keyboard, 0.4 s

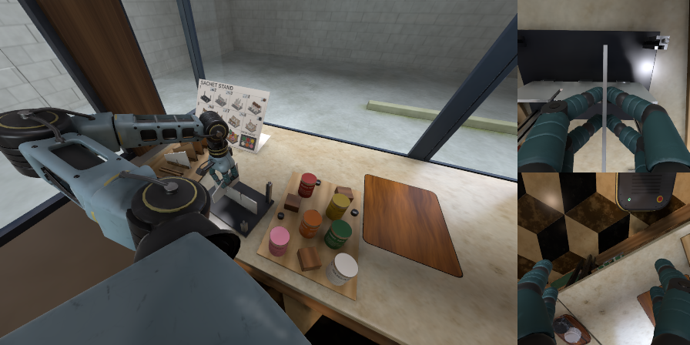R 427 234 -184, 0 100 0, -57 0 82, 112, tips 19 -66 131, 19 66 131, -19 66 131, -19 -66 131. L -120 463 417, 1 100 0, -81 1 58, 0, tips 19 8 130, 19 -6 131, -19 -6 130, -19 8 130. Base. Head 55 45. Camera 568, 0 71 71, 100 0 0

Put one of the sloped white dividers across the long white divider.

L> a1 f10
